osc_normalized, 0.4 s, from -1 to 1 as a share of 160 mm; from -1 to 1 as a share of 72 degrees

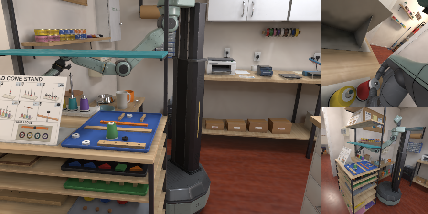R 807 -183 952, 0 0 -100, 100 -4 0, 13, tips 23 34 128, 24 78 130, 8 54 76, -13 51 68. Base. Camera 1096 1293 1327, -57 -76 -31, -80 60 0

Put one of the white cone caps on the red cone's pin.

[0.000, 0.000, 0.000, 0.000, 0.000, 0.000, 0.68, 0.001, -0.026, 0.000, -0.001, 0.022, 0.000, 0.000, 0.000, 0.000, 0.000, 0.000, 0.000, 0.000, 0.000, 0.000]
